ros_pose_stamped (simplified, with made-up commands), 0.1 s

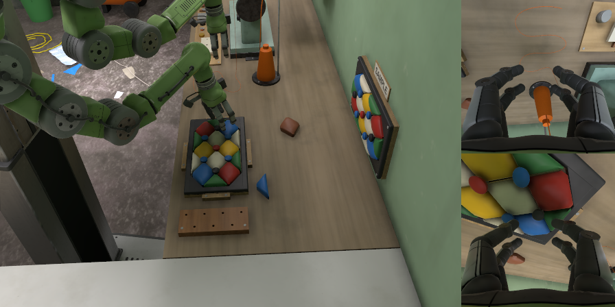R 376 293 851, 18 16 -97, -64 76 0, 52, tips 18 -38 147, 18 29 146, -18 32 147, -18 -37 147. L 328 586 929, 6 8 -99, -17 98 7, 46, tips 18 31 146, 18 -31 147, -18 -31 146, -18 31 146. Base. Camera 643 -774 1704, -17 72 -68, 98 17 -6
right_pose: {position: {x: 0.3763, y: 0.2935, z: 0.8512}, orientation: {x: -0.340, y: 0.932, z: 0.042, w: 0.114}}
right_gripper: {position: 0.0517}
right_thumb: {thumb_x: 0.0185, thumb_y: -0.0383, thumb_z: 0.1470}
right_index: {index_x: 0.0184, index_y: 0.0293, index_z: 0.1464}
right_middle: {middle_x: -0.0184, middle_y: 0.0324, middle_z: 0.1466}
right_ring: {ring_x: -0.0184, ring_y: -0.0374, ring_z: 0.1468}
left_pose: {position: {x: 0.3280, y: 0.5858, z: 0.9293}, orientation: {x: -0.086, y: 0.995, z: 0.039, w: 0.032}}
left_gripper: {position: 0.0464}
left_thumb: {thumb_x: 0.0184, thumb_y: 0.0312, thumb_z: 0.1463}
left_index: {index_x: 0.0184, index_y: -0.0312, index_z: 0.1467}
left_middle: {middle_x: -0.0184, middle_y: -0.0311, middle_z: 0.1465}
left_ring: {ring_x: -0.0184, ring_y: 0.0311, ring_z: 0.1465}
base: {forward: 0.0000, left: 0.0000, turn_left: 0.000}

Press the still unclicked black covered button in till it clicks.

right_pose: {position: {x: 0.3757, y: 0.2933, z: 0.8504}, orientation: {x: -0.340, y: 0.932, z: 0.042, w: 0.114}}
right_gripper: {position: 0.0430}
right_thumb: {thumb_x: 0.0185, thumb_y: -0.0334, thumb_z: 0.1470}
right_index: {index_x: 0.0184, index_y: 0.0243, index_z: 0.1464}
right_middle: {middle_x: -0.0184, middle_y: 0.0274, middle_z: 0.1466}
right_ring: {ring_x: -0.0184, ring_y: -0.0324, ring_z: 0.1468}
left_pose: {position: {x: 0.3280, y: 0.5860, z: 0.9291}, orientation: {x: -0.086, y: 0.995, z: 0.039, w: 0.032}}
left_gripper: {position: 0.0463}
left_thumb: {thumb_x: 0.0184, thumb_y: 0.0308, thumb_z: 0.1463}
left_index: {index_x: 0.0184, index_y: -0.0310, index_z: 0.1467}
left_middle: {middle_x: -0.0184, middle_y: -0.0304, middle_z: 0.1461}
left_ring: {ring_x: -0.0184, ring_y: 0.0306, ring_z: 0.1462}
base: {forward: -0.0001, left: 0.0000, turn_left: 0.000}
